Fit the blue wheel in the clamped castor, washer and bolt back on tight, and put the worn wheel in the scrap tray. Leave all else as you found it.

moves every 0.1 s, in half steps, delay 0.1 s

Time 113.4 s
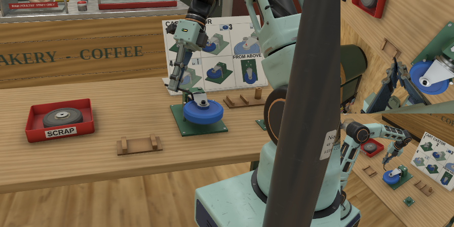C528 R500586464462581456541558571005e532492416

R553516550452532528500
R534524527469522517500
R513520510484512508500
hold
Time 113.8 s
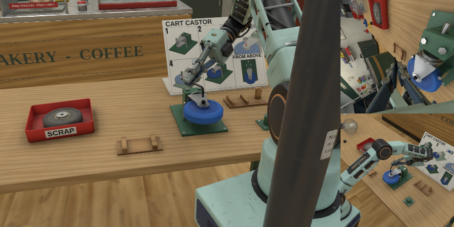C528 R512588475435552444538586535005e547514436

R500502500
hold
R500502500
R500508500498498499500e491510505
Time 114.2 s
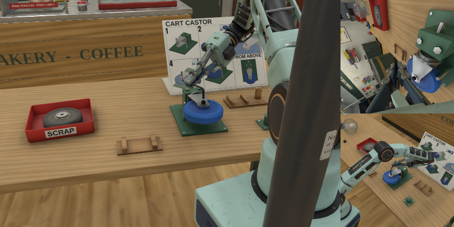C528 R512589476434549444537587533005e548516437

R499514502
R499514502498498499500
R500508500
R500504500500498500500
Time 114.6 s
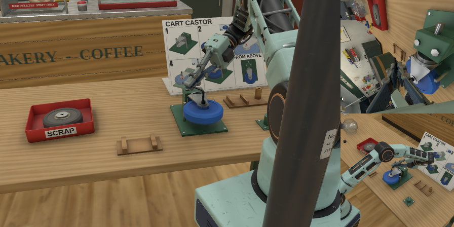C528 R512591476435549442537587532005e547519438

R500504500
R500502500500502500500
R501502498500506500500
R504502502500508500500
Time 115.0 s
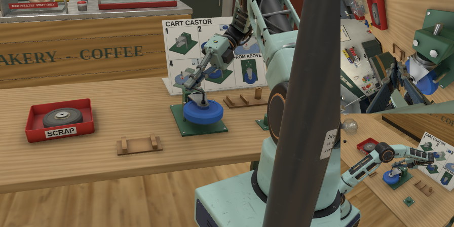C528 R512592476435549442537587532005e547519439

R506502502500508500500
R504502502
R502500501501502498500
hold
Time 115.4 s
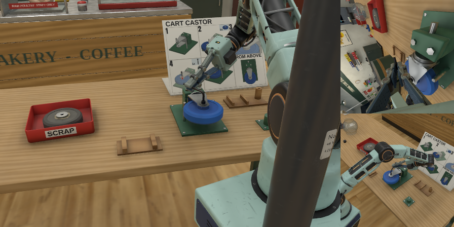C528 R513592477432549446538587530005e548517438

R500500500500500500500
R502500501500504500500
R509502504500516500500
R517502507500530500500
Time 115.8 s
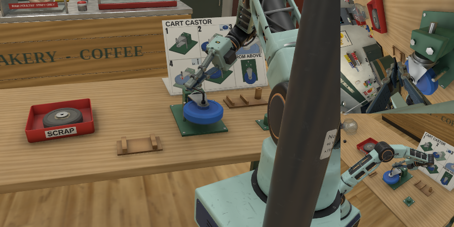C528 R513592477431549447539587530005e548517437

R521502507500538500500
R523502507501538498500
R524502506499536497500
R526502504499536497500
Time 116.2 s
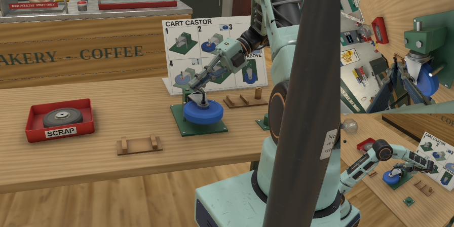C528 R516592478420549466545587520005e553508433

R527502503499538497500
R530502502499538497500
R530502500496536498500e505466472
R531502498496536498500
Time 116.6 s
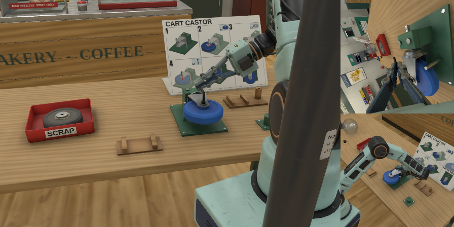C528 R520592479413549490548587507005e556499426

R532502496497538497500
R531502493497534497500
R526502496496520498500
hold
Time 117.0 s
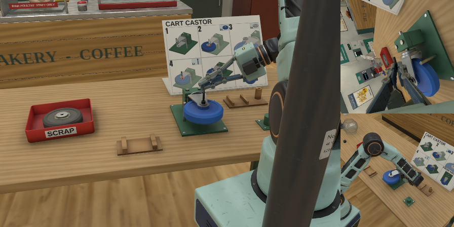C528 R524592478413548513548587495005e557492419

hold
R512504498
R504504500497492497500
R497502501497480497500
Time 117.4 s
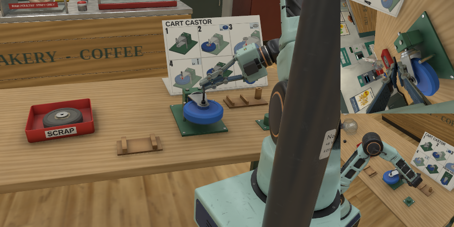C528 R524592478413548514548588494005e557492419

R496496500496484498500
R497488501
R500474500
R500468500
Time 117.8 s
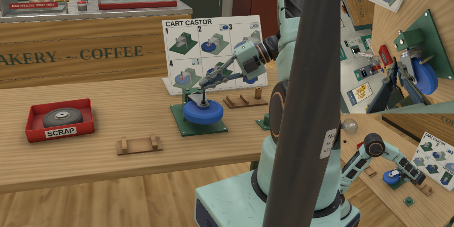C528 R524591478413549506549587497005e556493421

R500480500
hold
hold
hold
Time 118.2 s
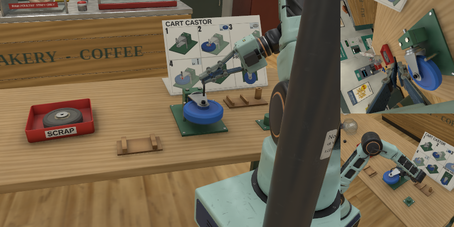C528 R524587478413550505549587497005e556491419

R467502471515468474500
R434504445531438446500
R419504434538428434500
R422504433539426432500
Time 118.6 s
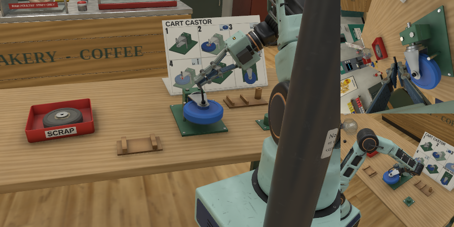C528 R517588473424565494563576518005e549486413

R426504434538426434500
R425504436538426434500
R426508439539428436500
R427516441539430443500
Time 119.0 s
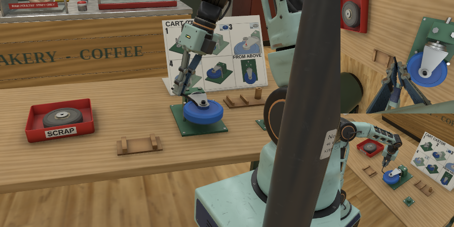C528 R501589458471595488565528571005e532476393

R432532446541440463500
R434548451544448484500
R436558450544450494500
R438560452542452498500
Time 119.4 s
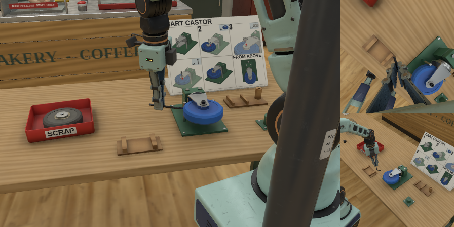C528 R485596447501599515528486595005e523473379

R448552459536458498500
R458542465529466497500e446514452
R463538469527470498500e436522441
R469544476520476500500e420536428
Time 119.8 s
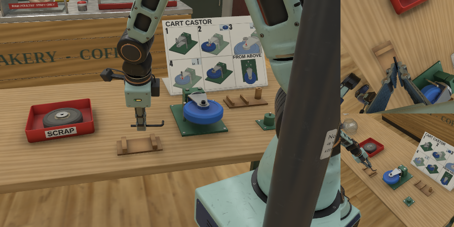C528 R473607438495591540497459591005e514475369

R477550482513484499500e407552420
R488540493509490499500
R496522498
R502510501
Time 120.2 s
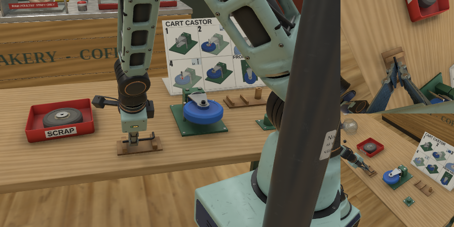C528 R468617434489586549485450585005e497484354

hold
hold
hold
hold
R500502500501500498514
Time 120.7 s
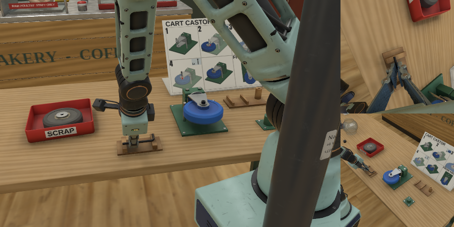C528 R468618434489586549485449585005e495485353

R500502500501500498512
R500500500500500500500
hold
R501494498
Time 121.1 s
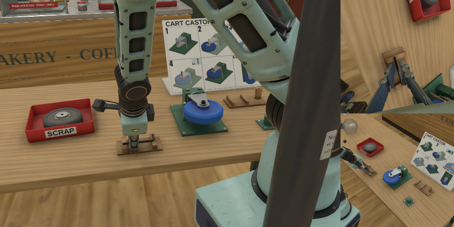C528 R468618434489586550485449585018e495486353

R502478494
R504468491496500498514
R504468491490500498500
R501468498484502496500
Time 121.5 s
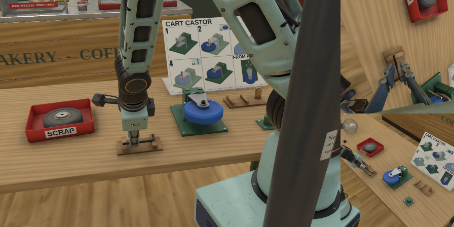C528 R469614432489587548485451586023e500481355

R499464502481500494533
R498456504476500494500
R499446502468500493540
R497438501464500494540
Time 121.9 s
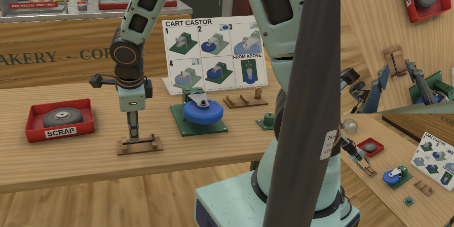C528 R469604433493594535483465592056e517474370

R496436500462500493540
R496436498462500493540e507502525
R497438501462500493540
R497458501474498494533
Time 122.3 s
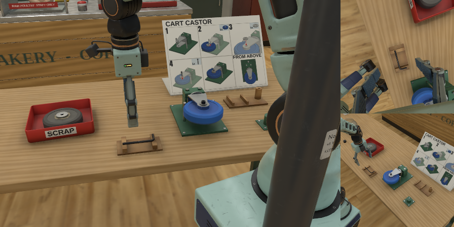C528 R468590433498600508482492598113e524473377

R499484502
R501500498498500499500
hold
hold
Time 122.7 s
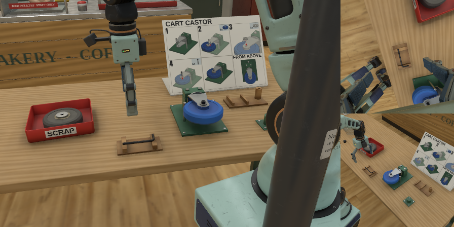C528 R468586433500600500481500598138e524474380

R499500502
hold
hold
hold
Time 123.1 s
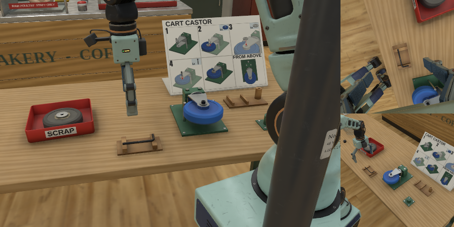C528 R468586433500600500481500598138e524474380

hold
hold
hold
hold
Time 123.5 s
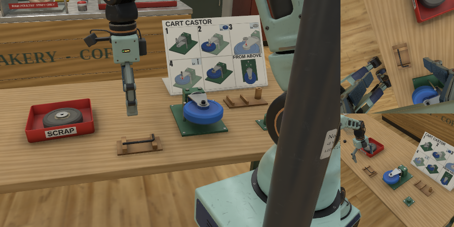C528 R468586433500600500481500598138e524474380

done
